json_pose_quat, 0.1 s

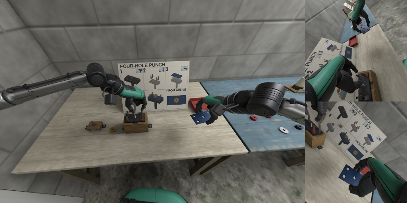R 430 -190 156, 1 0 -100, 94 34 1, 45, tips 15 16 124, 24 76 125, 6 76 125, -10 43 56, -22 42 51. L 438 100 167, -1 1 -100, -50 87 1, 13, tips 15 -27 124, 15 -67 125, 6 -43 74, -10 -40 66, -21 -39 60. Base. Head 5 37. Camera 142 6 516, 71 6 -70, 8 -100 -1
{"right": {"position": [0.430, -0.190, 0.156], "rotation": [0.004, 0.573, 0.820, 0.004], "gripper": 0.045, "thumb": [0.015, 0.016, 0.124], "index": [0.024, 0.076, 0.125], "middle": [0.006, 0.076, 0.125], "ring": [-0.010, 0.043, 0.056], "little": [-0.022, 0.042, 0.051]}, "left": {"position": [0.438, 0.100, 0.167], "rotation": [0.002, 0.256, -0.967, -0.005], "gripper": 0.013, "thumb": [0.015, -0.027, 0.124], "index": [0.015, -0.067, 0.125], "middle": [0.006, -0.043, 0.074], "ring": [-0.010, -0.040, 0.066], "little": [-0.021, -0.039, 0.060]}, "base": [0.000, 0.000, 0.000], "head": [0.079, 0.649]}

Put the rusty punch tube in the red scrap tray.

{"right": {"position": [0.430, -0.198, 0.157], "rotation": [0.003, 0.573, 0.819, 0.003], "gripper": 0.030, "thumb": [0.016, 0.037, 0.120], "index": [0.023, 0.065, 0.123], "middle": [0.005, 0.066, 0.122], "little": [-0.021, 0.042, 0.051]}, "left": {"position": [0.440, 0.089, 0.153], "rotation": [0.003, 0.248, -0.969, -0.001], "gripper": 0.014, "thumb": [0.015, -0.026, 0.124], "little": [-0.021, -0.039, 0.059]}}
